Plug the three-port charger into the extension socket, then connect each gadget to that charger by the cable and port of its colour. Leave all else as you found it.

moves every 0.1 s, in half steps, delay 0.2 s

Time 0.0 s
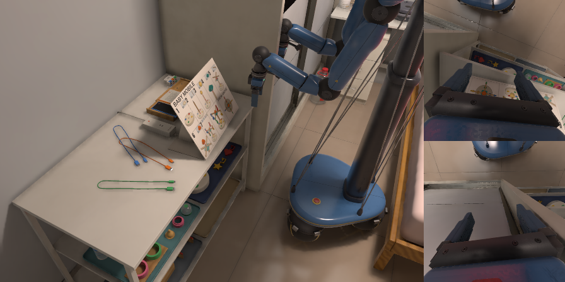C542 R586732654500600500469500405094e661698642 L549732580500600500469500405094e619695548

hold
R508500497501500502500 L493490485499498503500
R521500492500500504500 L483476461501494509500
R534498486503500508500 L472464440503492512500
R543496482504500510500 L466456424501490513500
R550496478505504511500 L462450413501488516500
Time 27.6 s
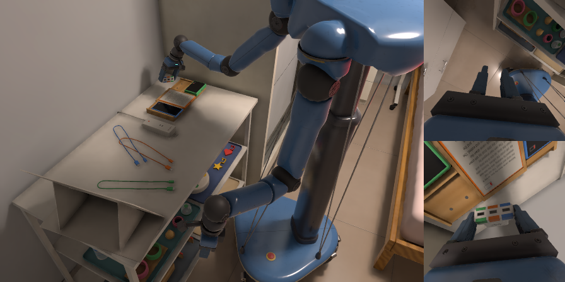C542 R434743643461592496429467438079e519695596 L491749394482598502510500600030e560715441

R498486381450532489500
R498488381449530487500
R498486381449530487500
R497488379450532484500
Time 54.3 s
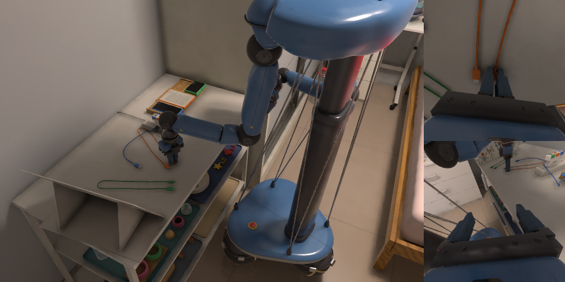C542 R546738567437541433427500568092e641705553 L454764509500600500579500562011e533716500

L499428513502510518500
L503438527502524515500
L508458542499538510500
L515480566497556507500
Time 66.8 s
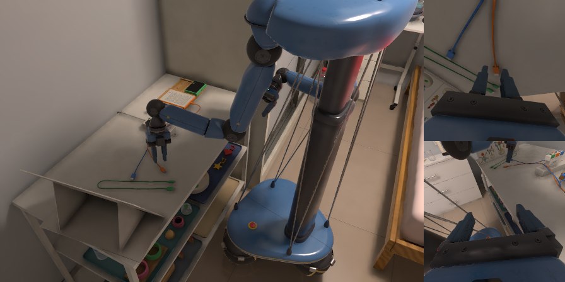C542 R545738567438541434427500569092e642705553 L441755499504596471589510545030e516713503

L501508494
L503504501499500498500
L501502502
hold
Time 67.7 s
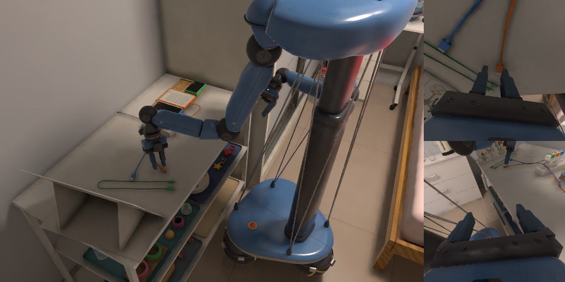C542 R546738567438541433427500568092e641705553 L441758497512595470586506551030e513712503

L503522505500496496500
L501516502
hold
L500502500
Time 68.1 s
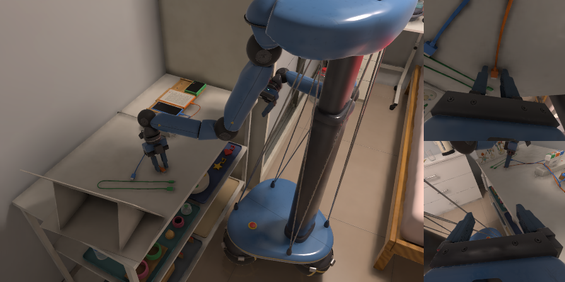C542 R545738567438541433427500568092e641705553 L443763498519594471584500555030e511711504

L500502500502500499470
hold
hold
hold
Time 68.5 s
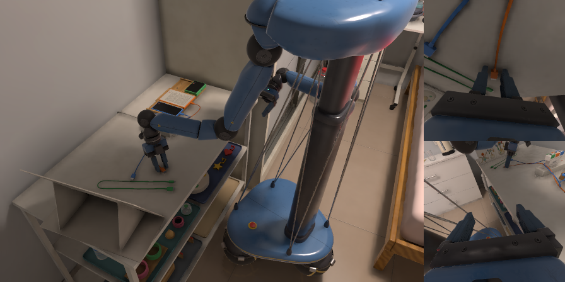C542 R546738567437541433427500568092e641705553 L443763498519594472584500555030e511711504

L503502501500500500500
hold
hold
hold
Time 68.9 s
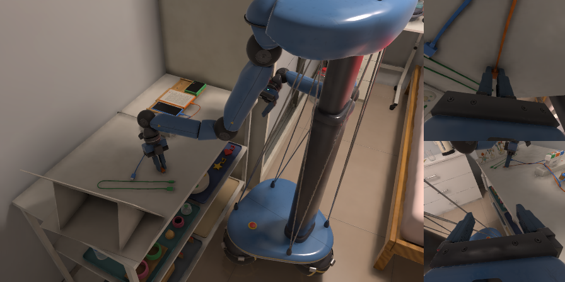C542 R546738567438541433427500568092e641705553 L443763498519594472583500555015e511711503

hold
L498486501501502509500
L495468503503502519500
L490456514512506526500
L486454530524514527500
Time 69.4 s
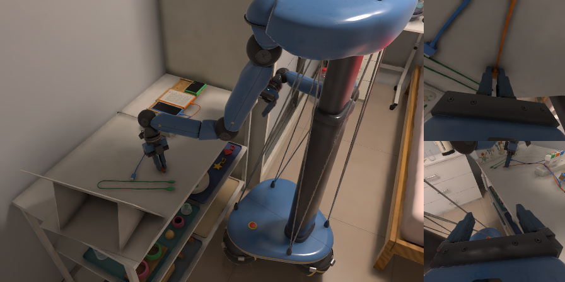C542 R545738567438541433427500568092e642705553 L443762498516595472584502555015e512712503

L482456554541524524500
L479462579556534517500
L479464598562540508500
L480460607568544502500
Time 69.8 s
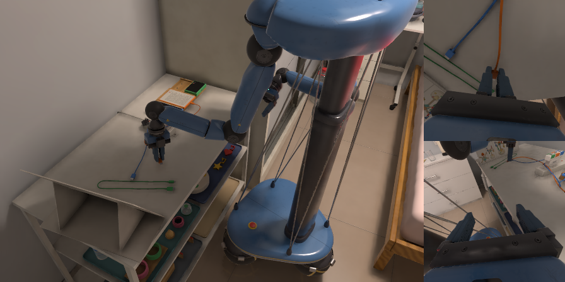C542 R546738567437541433427500568092e642705553 L440752505495599490588509547015e519714502

L483458612570548499500
L486454613572550497500
L492450611572550495500
L494448608572550495500
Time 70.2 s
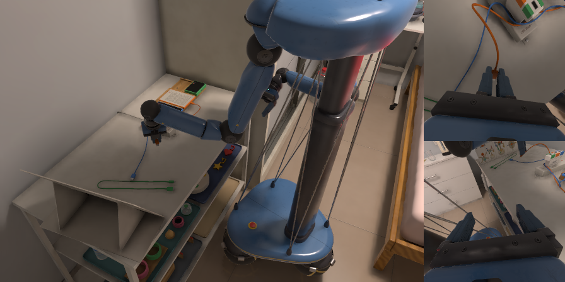C542 R546738567438541433427500568092e641705553 L436744528497592539598496517015e514713501

L497454596567546493500
L500466583557538493500
L503482564545532493500
L504496552535528495500
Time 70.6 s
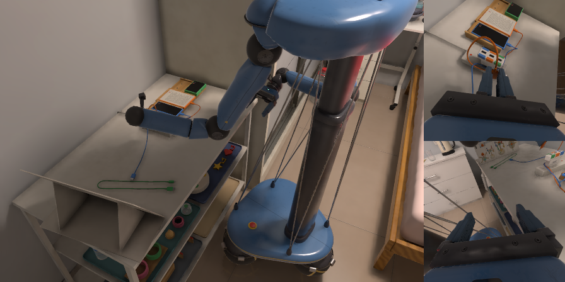C542 R546738567437541434427500569092e642705553 L434733553525556579596495473015e498706502

L503508536524520497500
L505514523513512499500
L504514510506506498500
L502510503
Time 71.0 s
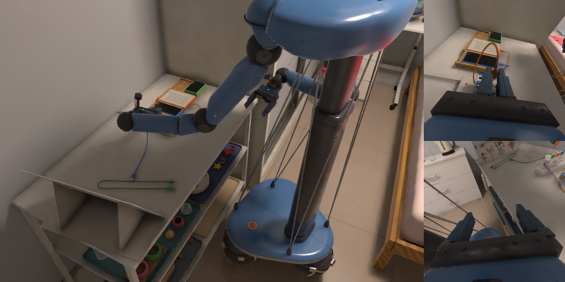C542 R545738567437541434427500569092e642705553 L435732562541537584590500456015e490701505

hold
hold
L500502500
hold
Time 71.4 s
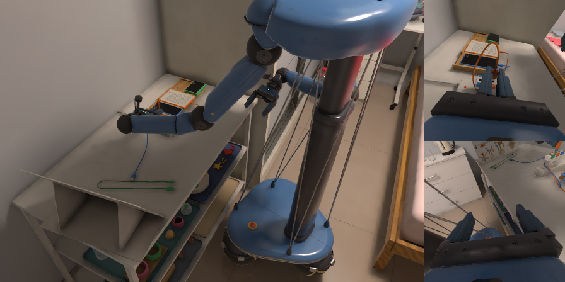C542 R546738567438541433427500568092e642705553 L435734564543534584589500454015e488700506

hold
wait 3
L500504500500502500500
L500508500
L500510500
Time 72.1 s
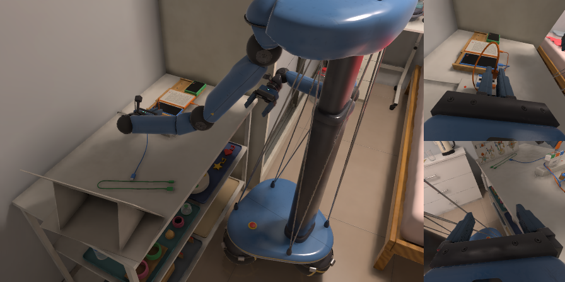C542 R546738567438541433427500568092e641705553 L435735564543534584589500454015e488700506

L500510500
L500510500
L501512502
L501516502497500499500
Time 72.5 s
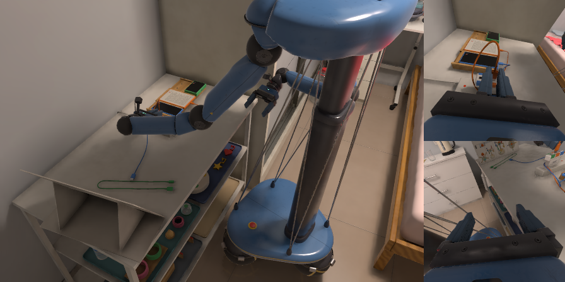C542 R546738567438541433427500568092e641705553 L435737564544534583588500453015e487699506

L501520502494500499500
L501522502492500498500
L501524502493500500500
L501526502491498501500
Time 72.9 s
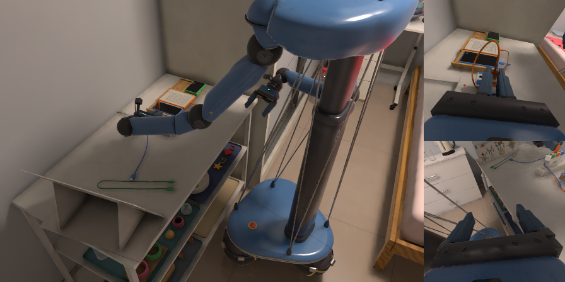C542 R546738567437541434427500568092e641705553 L435738564544534583588500453015e486698506

L503530501490498499500
L503536501488498500500
L501540502487500499500
L494504502501500497500
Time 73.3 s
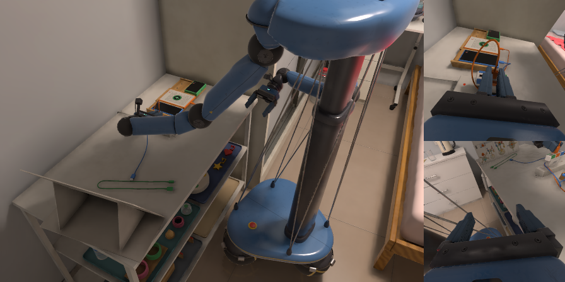C542 R546738566437541434427500568092e641705553 L435738564544534583589499454015e485698506

L495502503502500499500
hold
hold
hold
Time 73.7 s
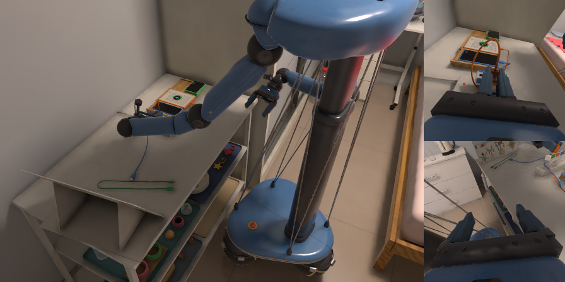C542 R545738567438541434427500568092e641705553 L435739564545533583588498453015e485698506

hold
L495500503
L495498503
L495496503
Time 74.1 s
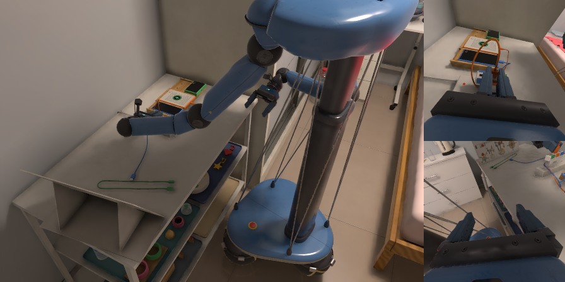C542 R546737567437541433427500568092e642705553 L435739564545534583588499453015e485698506

hold
hold
L500500500500500500500
hold
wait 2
